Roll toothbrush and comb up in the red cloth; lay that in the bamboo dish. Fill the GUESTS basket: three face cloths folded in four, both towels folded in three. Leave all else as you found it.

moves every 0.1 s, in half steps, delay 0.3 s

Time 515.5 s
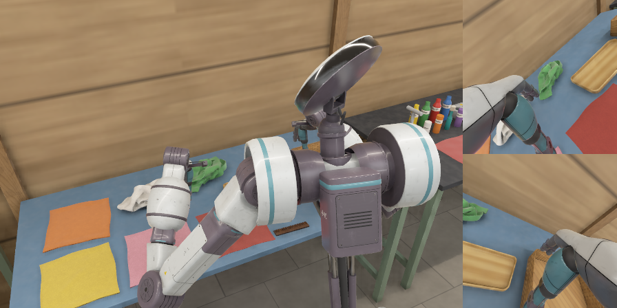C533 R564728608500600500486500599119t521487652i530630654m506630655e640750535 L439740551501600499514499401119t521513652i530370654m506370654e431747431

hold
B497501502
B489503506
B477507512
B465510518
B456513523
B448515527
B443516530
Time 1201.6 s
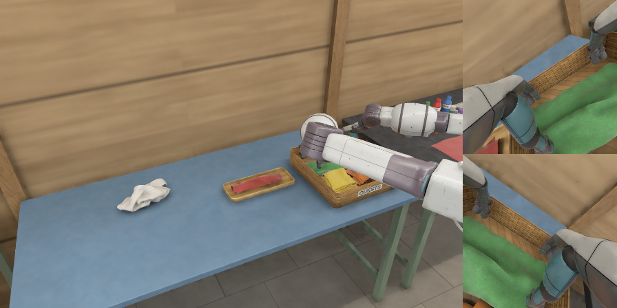C533 R632761650503600492461508592100t521498653i530618655m506619655e743694575 L581762628503600493539492408102t521503653i530380655m506381655e560661505

hold
hold
hold
R500504500 L498504501
R499508503 L496508502
R497510503499500498500 L497510503
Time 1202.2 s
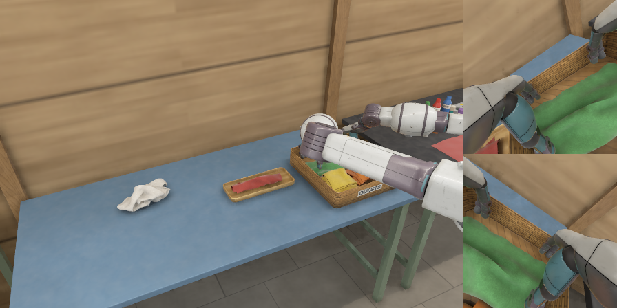C533 R632761650503600492461508592106t521495653i530621655m506621655e743694575 L581762628503600492539492408106t521505653i530379655m506379655e560661505

R497510503 L497510503497500499500
R499510503 L496510502
R501512502500502500500 L499512503
R500510500 L501512502
R500510500497500499500 L500512500
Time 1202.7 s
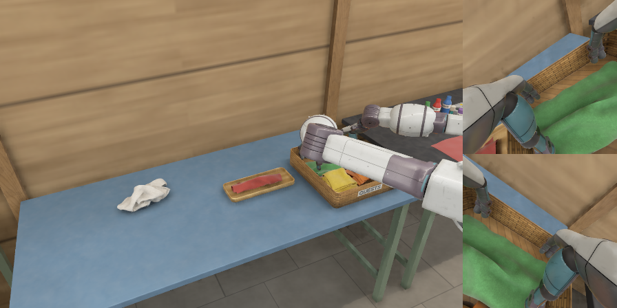C533 R632762650504600492461509592106t521495653i530621655m506621655e741695575 L581764629504600491539491408106t521505653i530379655m506379655e561662506

R500512500 L500512500
R498512501 L500512500497500499500
R500512500 L500512500
R501512502499500498500 L501510502
R500512500 L500510500e505500507
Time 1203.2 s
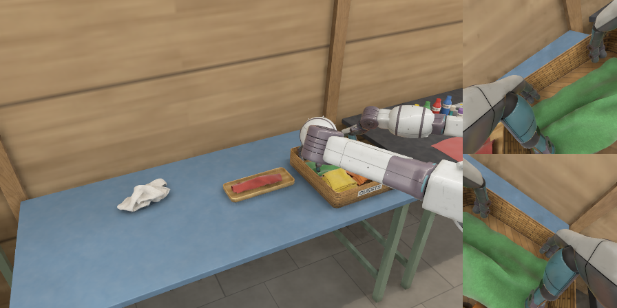C533 R632765651504599491461510592106t521495653i530621655m506621655e740696574 L580767629504600491539490408106t521505653i530379655m506379655e562665506

R500510500498500501500 L498508501499498498500
L498506501
L499506498498500501500
L500500500500500500500
hold
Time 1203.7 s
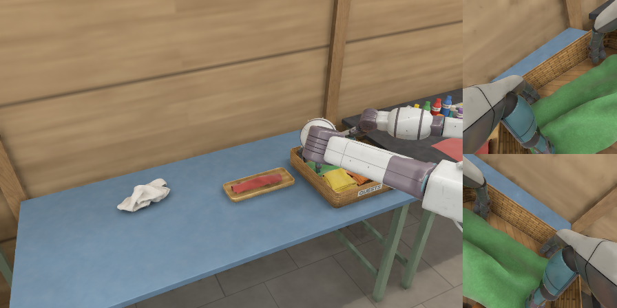C533 R632768651505599490461511592106t521495653i530621655m506621655e739697574 L581769629505599490539489409106t521505653i530379655m506379654e563666507

Lt501500500
hold
hold
hold
R501500493502500499500t500502500i500497500m500497500 L503502492501500502500t500496501i500502500m500503500
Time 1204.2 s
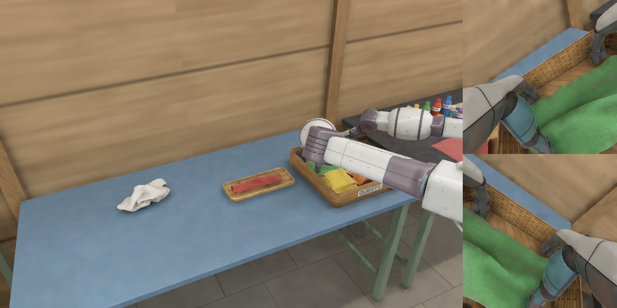C533 R632769651504599489461511592106t521495653i530621655m506621655e739697574 L580769629505599490539489409106t521505653i530379655m506379655e563666507

R503502488t500506500i500493500m500494500 L505504487501502502500t500492500i500505500m500507500
R505502487503500501500t500509500i500491500m500491500 L506504484501502502500t500490500i500508500m500510500
R506502489t500510500i500495500m500495500 L507504486t500491500i500510500m500505500
R503502492t500503500i500495500m500495500 L506502493t500496500i500503500m500505500
Rt500503500m500496500 Lt500497500i500503500m500504500
Rt500505500i500496500m500498500 Lt500495500i500502500m500502500
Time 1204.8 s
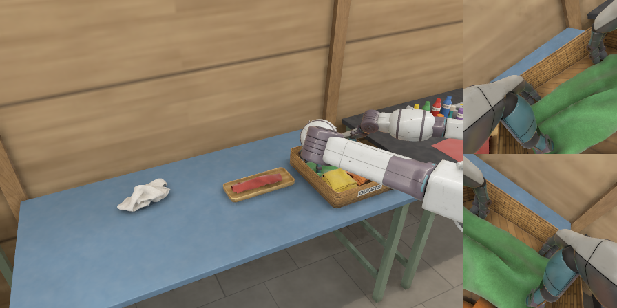C533 R633769649504600491461510592091t521502654i530613655m506614655e741698574 L581770626503599490539490408091t522497653i530385655m506387655e562665506

Rt501519500i500489500m500494499 L498502501503500501500t501482500i500511500m500505500
Rt502530498i499481499m500490499 L500502500t501471498i500518499m500509499
Rt501523498i500485499 Lt501478498i500514499
Ri500490499m500490500 L498502501500500500500i500509499m500509499
Ri500494500m500490500 L498504501i500505500m500509500
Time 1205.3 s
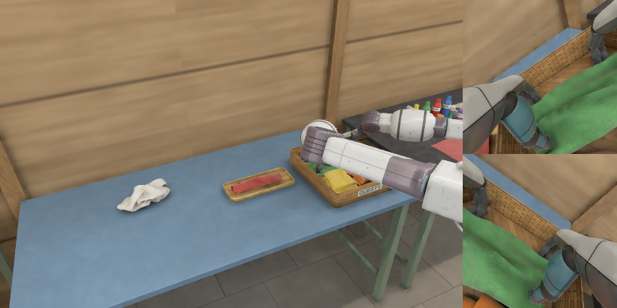C533 R633769648504599491461510592072t521513654i530604655m506608654e742698574 L582770626503600491539490408073t522487653i530395655m506392655e561665505

Rt500501500 Lt500499500
Rt500499500m500494500 Lt500500501i500502500
Rt500500501i500498500m500496500 Li500502500m500503500
Lt500500501i500501500
Rt499500500m500498500 Lm500503500
